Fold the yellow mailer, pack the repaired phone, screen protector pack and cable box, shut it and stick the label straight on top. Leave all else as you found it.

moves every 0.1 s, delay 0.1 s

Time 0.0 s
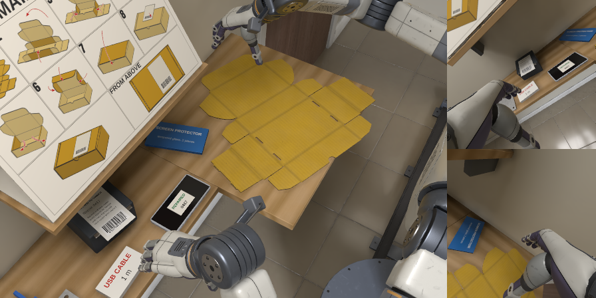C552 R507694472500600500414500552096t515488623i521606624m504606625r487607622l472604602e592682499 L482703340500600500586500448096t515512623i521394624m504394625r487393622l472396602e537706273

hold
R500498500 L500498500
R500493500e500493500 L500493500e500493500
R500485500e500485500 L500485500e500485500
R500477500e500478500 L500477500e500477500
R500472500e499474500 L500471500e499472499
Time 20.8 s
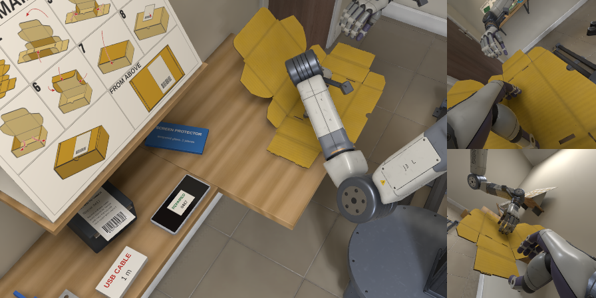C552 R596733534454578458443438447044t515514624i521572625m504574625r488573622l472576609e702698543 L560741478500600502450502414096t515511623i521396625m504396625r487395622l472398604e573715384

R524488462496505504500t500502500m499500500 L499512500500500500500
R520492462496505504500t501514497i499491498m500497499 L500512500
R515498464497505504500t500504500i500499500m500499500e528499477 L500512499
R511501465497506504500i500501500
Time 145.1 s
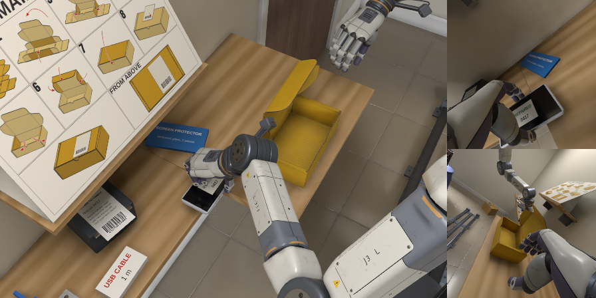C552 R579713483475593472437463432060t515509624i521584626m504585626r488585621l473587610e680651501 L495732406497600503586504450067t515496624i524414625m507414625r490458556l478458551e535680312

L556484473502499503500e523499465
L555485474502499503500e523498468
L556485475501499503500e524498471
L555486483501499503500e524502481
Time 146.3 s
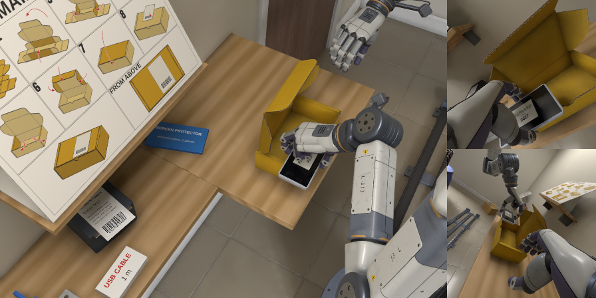C552 R580713483475593472437463432060t515509624i521584626m504585626r488585621l473587610e680651501 L547721419490599507587512453067t515496624i524414625m507414625r490458556l478458551e559695320

L504500554501500501500e505504554
L498503548
L496514534499500498500
L497525520498500495500
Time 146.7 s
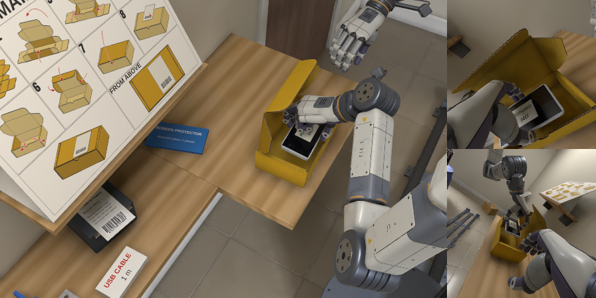C552 R579713483475593472437463432060t515509624i521584626m504585626r488585621l473587610e679651501 L548722438489599507587513453067t515496624i524414625m507414625r490458556l478458551e562697341

L497532508497500493500
L498533502497500493500
L499529500497500495500
L499523500499500497500
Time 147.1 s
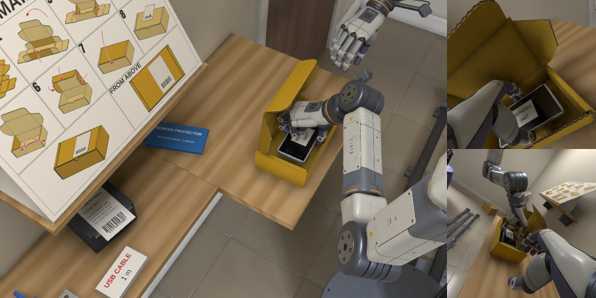C552 R579713483475593472437463432060t515509624i521584626m504585626r488585621l473587610e679651501 L548734442498600502588503453067t515496624i524414625m507414625r490458556l478458551e564697346

L500518500e498500498
L500514499
L500508499
hold
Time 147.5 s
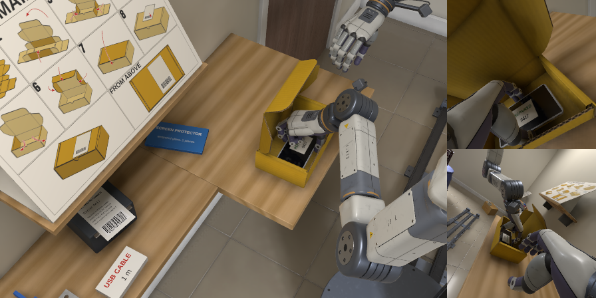C552 R580713483475593472437463432060t515509624i521584626m504585626r488585621l473587610e679652501 L548741442499600502588501452067t515496624i524414625m507414625r490458556l478458551e564698345

hold
Lt500483500i500509500m499508499r500499500
Lt500492500i500504500m500504500
Lt500501500i500499500m500499500r500501500
Lt500502500i500497500m500497500r500501500
Lt500504500i500495500m500495500
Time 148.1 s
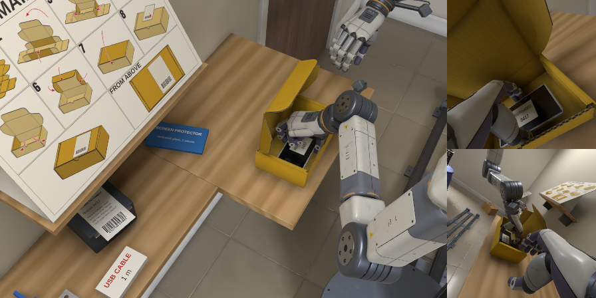C552 R580713483475593472437463432060t515509624i521584626m504585626r488585621l473587610e679652501 L547742442499600502588501452069t515497624i524413625m506413625r490457556l478458551e564698345

Lt500504500
L500500500
Lt500504500m500498500
Lm500497500
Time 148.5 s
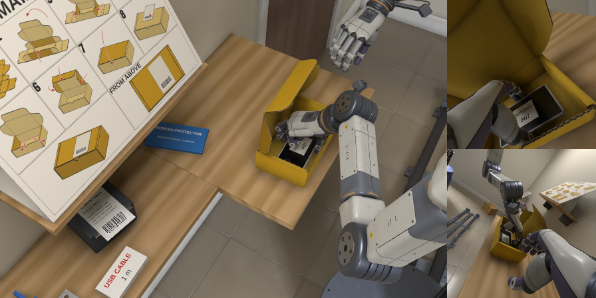C552 R580713483475593472437463432060t515509624i521584626m504585626r488585621l473587610e679652501 L547741442499600502588502452075t515499625i524409625m506410625r490458556l478458551e564698345

L500493500t501504499m500497499
L500483500
L500471500501500503500
L501465500502500505500t500504499
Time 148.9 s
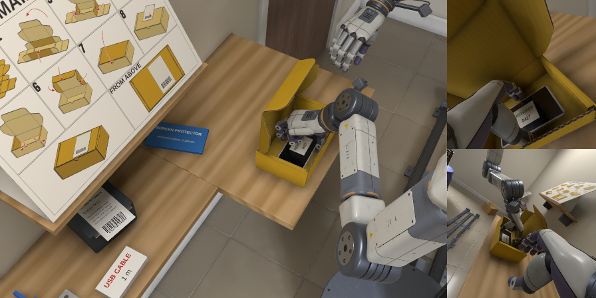C552 R580713483475593472437463432060t515509624i521584626m504585626r488585621l473587610e679652501 L547739442499600502588502452076t515500624i524409625m506409625r490458556l478458551e564698345

L502462499504500507500
L502462498504501508500t500504500i500496500m500497500r500500501l500500501e495498499
L503471483503504506500t500509500i500487500m500488501r500500503l501502503e491498482
L502482463501510503500r500501503l501503504e485497458
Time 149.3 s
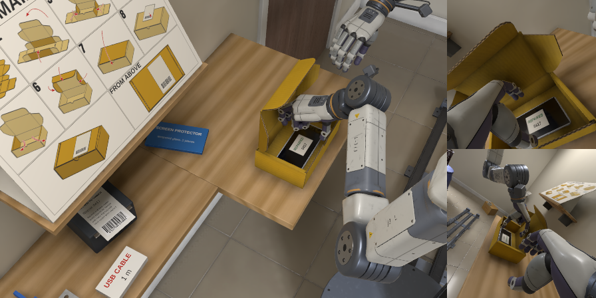C552 R580713483475593472437463432060t515509624i521584626m504585626r488585621l473587610e679652501 L548725441491599506587511453082t515504624i524408625m506406624r490458556l478458551e563697345

L500492446500513501500r500502507l500501504e482494437
L498495440500514500500t500501500i500498499l500501502e480488430
L492497442500511501500i500498499l500500502e481481430
L484499444501507501500r500500502l500500502e482475432
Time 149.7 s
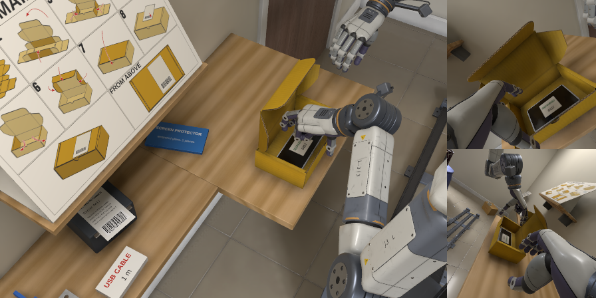C552 R580713483475593472437463432060t515509624i521584626m504585626r488585621l473587610e679652501 L548720425489599509579514440096t515512623i524398625m506395625r490460563l478460556e556695325

L477502448501503502500r500500502l500500503e484470435
L472504449502501502500l500500502e485465438
L470504450502500502500e487460442
L469505449502500502500l501500501e488455444
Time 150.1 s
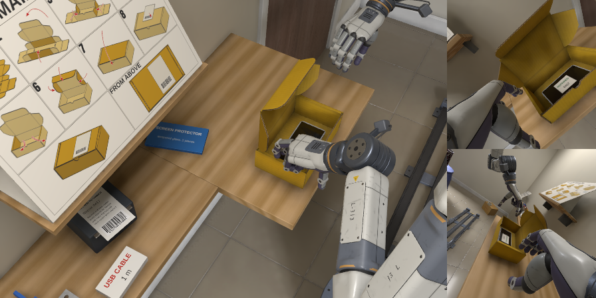C552 R580713483475593472437463432060t515509624i521584626m504585626r488585621l473587610e679651501 L540720404487598512575517436096t515511623i524399626m506395625r490460566l478460558e550684300

L465507455e488454454
L460511461501500501500e488457465
L467510475e491470479
L483506488e495486491
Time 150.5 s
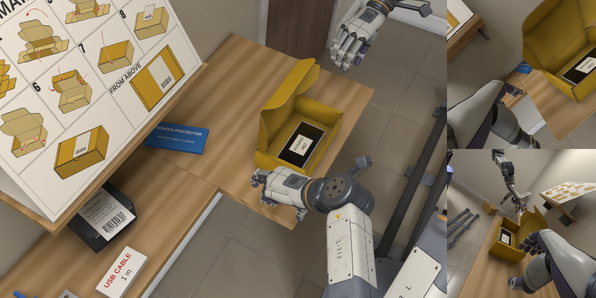C552 R580713483475593472437463432060t515509624i521584626m504585626r488585621l473587610e679651501 L527722386485598514574520436096t515511623i524399626m506395625r490460566l479460559e545667281

Le499497499
hold
hold
L496501501498507499500
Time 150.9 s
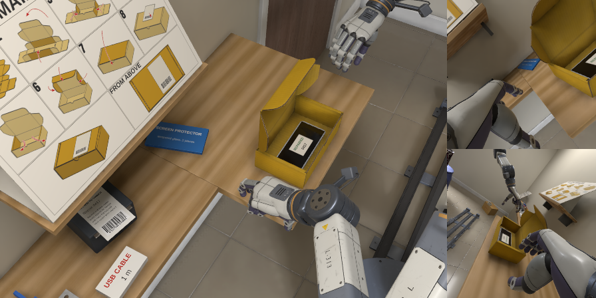C552 R580713483475593472437463432060t515509624i521584626m504585626r488585621l473587610e679651501 L522724383485598514574520436096t515511623i524399626m506395625r490460566l479460559e544663279

L492502503496514498500
L488501504494519497500
L489501505494519497500
L489501505494519497500
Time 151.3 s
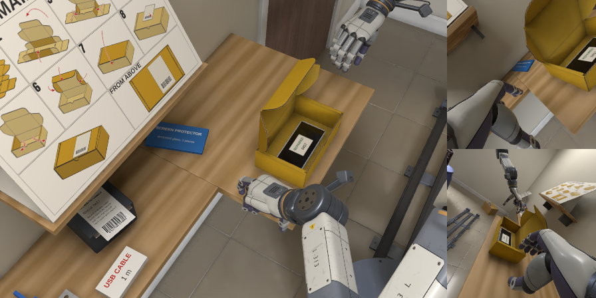C552 R580713483475593472437463432060t515509624i521584626m504585626r488585621l473587610e679651501 L520724384489599511564516425096t515511623i524399626m506395625r490460566l479460559e539659279

L489501505495519496500
L488501507495519496500
L486501509495519497500
L484503514495519498500
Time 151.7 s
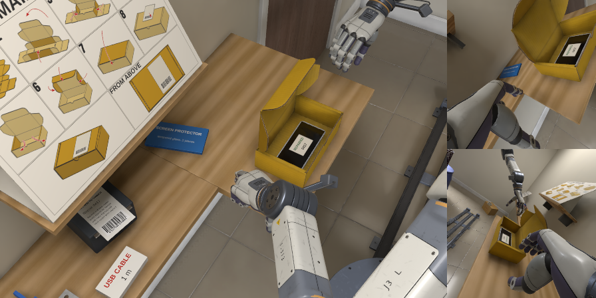C552 R580713483475593472437463432060t515509624i521584626m504585626r488585621l473587610e679651501 L516725386496600506544507410096t515511623i524399626m506395625r490460566l479460559e531653282

L481503521496519500500
L477505532498517503500
L472506541500514506500
L470508547502511508500e480511543
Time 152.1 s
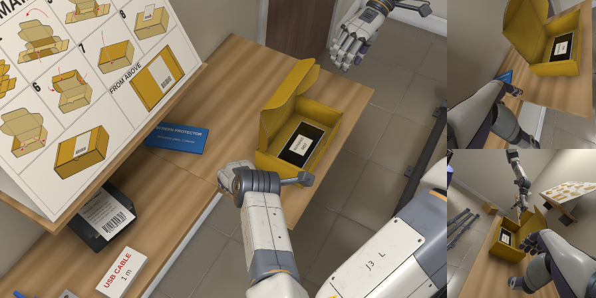C552 R580713483475593472437463432060t515509624i521584626m504585626r488585621l473587610e679651501 L509726394497600501520502402096t515511623i524399626m506395625r490460566l479460559e522652292

L469508548502510508500e482510545
L470508547502510508500e484508546
L470508547502510508500
L470507548503510509500
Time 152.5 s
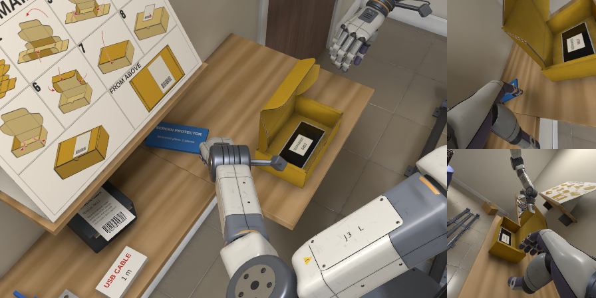C552 R579713483475593472437463432060t515509624i521584626m504585626r488585621l473587610e679651501 L497729412487599504505505400096t515511623i524399626m506395625r490460566l479460559e515656309

L470507547503510509500
L470508547502510509500
L470508547502510509500
L470508548502510509500
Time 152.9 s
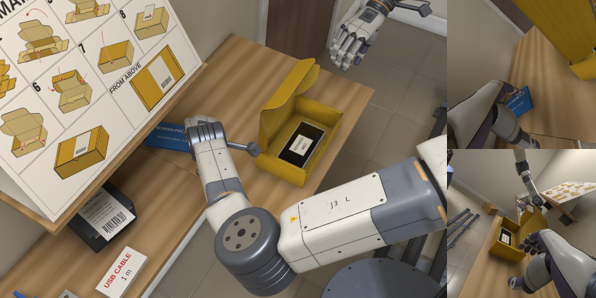C552 R580713483475593472437463432060t515509624i521584626m504585626r488585621l473587610e679651501 L485732430477597510491508401096t515511623i524399626m506395625r490460566l479460559e511657329

L471508545502509508500
L481505530502506505500
L492503512
hold
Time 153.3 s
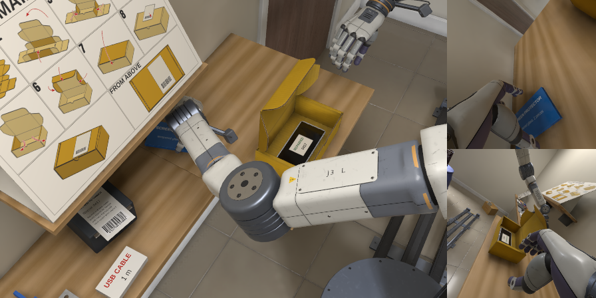C552 R580713483475593472437463432060t515509624i521584626m504585626r488585621l473587610e679651501 L474735448470594515479509403096t515511623i524399626m506395625r490460566l479460559e514660349

hold
hold
hold
hold
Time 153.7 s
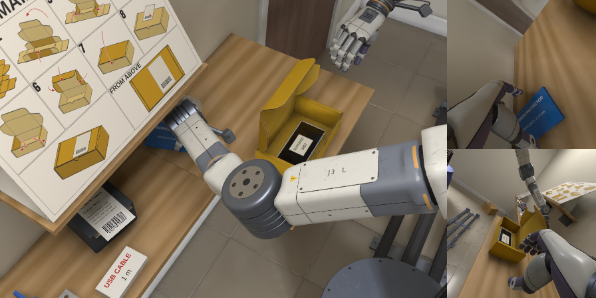C552 R580713483475593472437463432060t515509624i521584626m504585626r488585621l473587610e679651501 L474735447469594516478509403096t515511623i524399626m506395625r490460566l479460559e514660350

R500500501
hold
R500500500
hold
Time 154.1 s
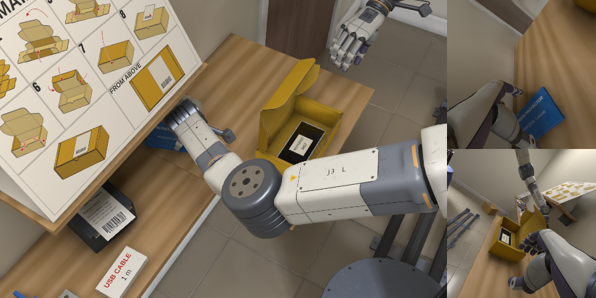C552 R580713483475593472437463432060t515509624i521584626m504585626r488585621l473587610e679651501 L474735448469594516478509403096t515511623i524399626m506395625r490460566l479460559e514660350

hold
L494505502496499498500
L488510503493498495500
L489512504494498495500
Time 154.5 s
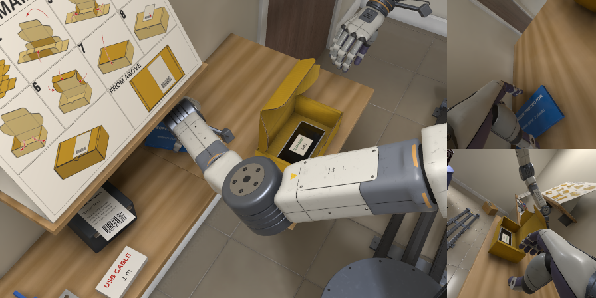C552 R580713483475593472437463432060t515509624i521584626m504585626r488585621l473587610e679652501 L472736448471595513479507402096t515511623i524399626m506395625r490460566l479460559e514660351

L494513502
L498513501499500499500
L500512499
L501508499
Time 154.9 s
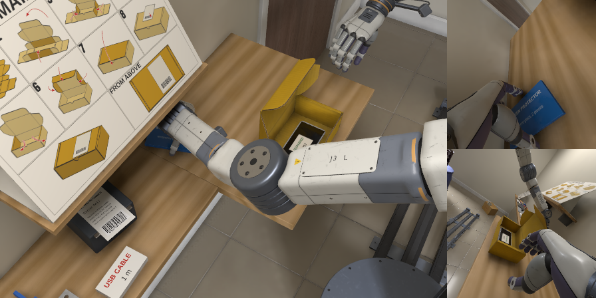C552 R580713483475593472437463432060t515509624i521584626m504585626r488585621l473587610e679652501 L470741448474596508481504402096t515511623i524399626m506395625r490460566l479460559e517661360

hold
hold
Lt500491502i500502500m500505500
Li500502500
Lt500491501i500501499m500505500
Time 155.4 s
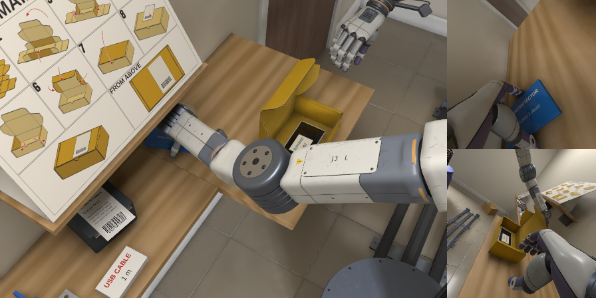C552 R580713483475593472437463432060t515509624i521584626m504585626r488585621l473587610e679652501 L470743448474596508481503402096t515511623i524399626m506396625r490460566l479460559e518662361

Li500498499m500505500
Lt500495500m500505500
Lt501494500m500505500
Lt501493501i501492498m500505500
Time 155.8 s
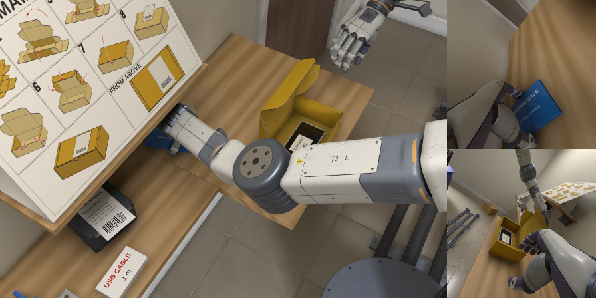C552 R580713483475593472437463432060t515509624i521584626m504585626r488585621l473587610e679652501 L470742448474596508481503402086t514504624i523404627m506403625r490460566l479460559e518662361

Lt501493501m500505500
Lt501493501m500505500
Lm500505500
Lm500501500
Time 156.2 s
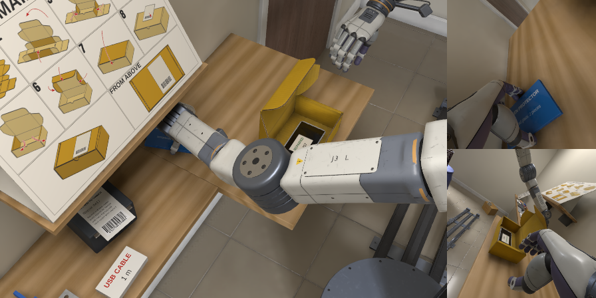C552 R580713483475593472437463432060t515509624i521584626m504585626r488585621l473587610e679652501 L470742448474596508481503402084t514501624i524397625m506408625r490460566l479460559e518662361

L500502501t501493501i500503501m500502500
Lt501486501i499506502m500505500r500500497l500500498
Lt501480500i499509502m500509499
Lr500500497l501500497
Lt502482500i500504501m500510499r500500497
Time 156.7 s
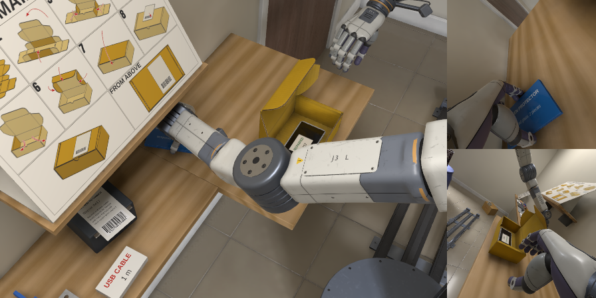C552 R580713483475593472437463432060t515509624i521584626m504585626r488585621l473587610e679652501 L470742448474596508481503402078t514499624i523402627m506409625r490460564l479460558e518662362

Li500503500m500512499r500500497l501500498
Lt501484500i500507501r500500497l500500498
Lm500512499r500500497l500500498
Li500505500l500500498
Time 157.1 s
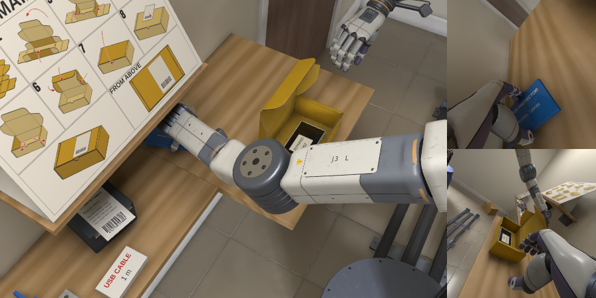C552 R580713483475593472437463432060t515509624i521584626m504585626r488585621l473587610e679652501 L470742448474596509481504402073t514495625i523405627m506410625r491460561l479460555e518662361

Lr500499497l500499498
hold
hold
Lr499499499l500499498
hold
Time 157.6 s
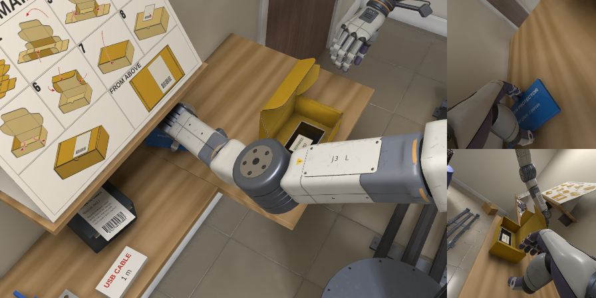C552 R580713483475593472437463432060t515509624i521584626m504585626r488585621l473587610e679652501 L470742448474596509481504402073t514495625i523405626m506411625r490459557l479459552e518662361

R499500500
Lt501483499r500498499
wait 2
L501495499t500483500m501510500
L502488498499500500500
L505482495m501512499
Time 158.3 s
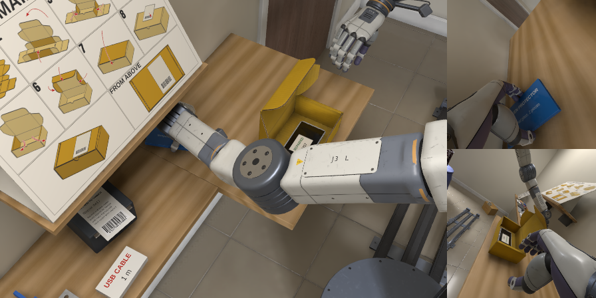C552 R580713483475593472437463432060t515509624i521584626m504585626r488585621l473587610e679652501 L470742448474596509481504402072t514495624i523405626m506410625r490457556l478459551e518662361

L509483489e485488472
L515487482e485488465
L518492479
L514497484
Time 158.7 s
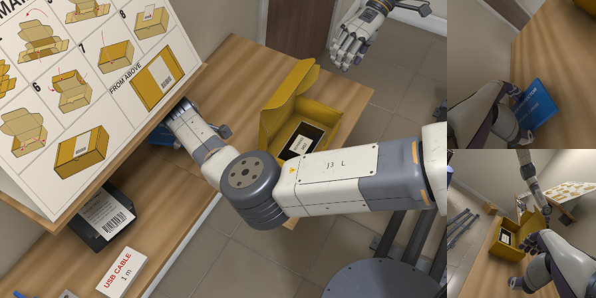C552 R579713483475593472437463432060t515509624i521584626m504585626r488585621l473587610e679652501 L473736445473596508481503402072t514494625i524405626m507410625r490457556l478459551e513658350

L507499493
hold
hold
hold
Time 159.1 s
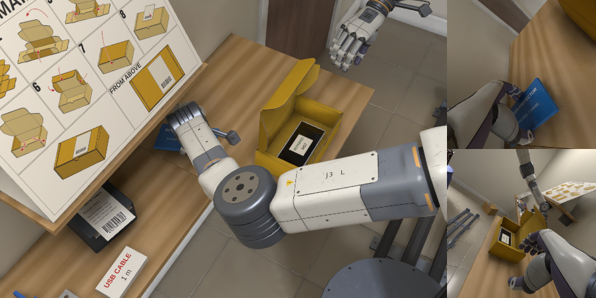C552 R579713483475593472437463432060t515509624i521584626m504585626r488585621l473587610e679652501 L477735440474596508481503402072t514494625i524405626m507410625r490457556l478459551e511657344

Lt501485499i499506501
hold
hold
R500500500
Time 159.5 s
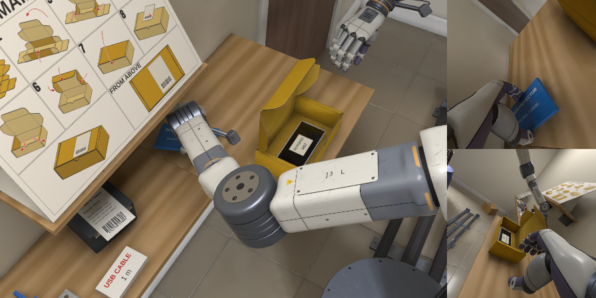C552 R579713483475593472437463432060t515509624i521584626m504585626r488585621l473587610e679652501 L477735440474596508481503402072t514495624i524405626m507410626r490457556l478459551e511657344

hold
hold
L503499483502492498500
L507498466503485496500
L509499453504480495500
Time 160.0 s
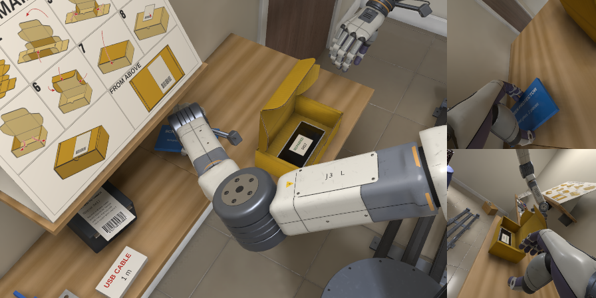C552 R579713483475593472437463432060t515509624i521584626m504585626r488585621l473587610e679652501 L478735437475596508487504401072t514495624i524405626m507410626r490457556l478459551e511657342

L511498454505480495500t502484500m499512498
L511498454505480495500
L512497456504480495500
L515496460503480497500
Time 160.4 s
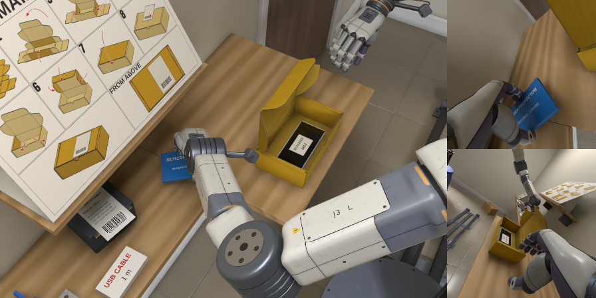C552 R579713483475593472437463432060t515509624i521584626m504585626r488585621l473587610e679652501 L482734419479598508513510401072t515495624i523405626m506411625r490457556l478459551e513657321

L520495462502479498500
L528492467501479501500
L533490471499479503500
L536488476498479504500
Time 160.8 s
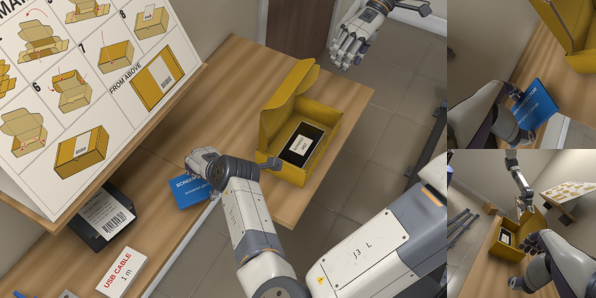C552 R579713483475593472437463432060t515509624i521584626m504585626r488585621l473587610e679652501 L491731405479598505539513409072t515495624i523405626m506411625r490457556l478459551e523664304

L537488478497479505500
R500500500 L538488479497479505500t499484500
L539489478497479505500
L539489478497479505500e523517498
